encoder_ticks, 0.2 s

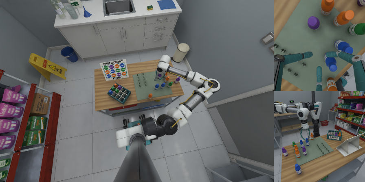R joints 111 70 -112 118 94 -84 -137, 501 -366 950, -1 0 -100, -100 -8 1, 42, tips 0 -28 200, 23 14 200, -24 13 199. Torso joints 355. Base. Camera 62 -23 1855, 36 -8 -93, -24 -97 0
3308,2843,776,3395,3114,1098,484,42,0,-28,200,23,14,200,-24,13,199,355,0,0,2048

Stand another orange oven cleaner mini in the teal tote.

3300,2900,784,3331,3100,1080,372,41,0,-28,200,23,14,200,-24,14,199,355,0,0,2048
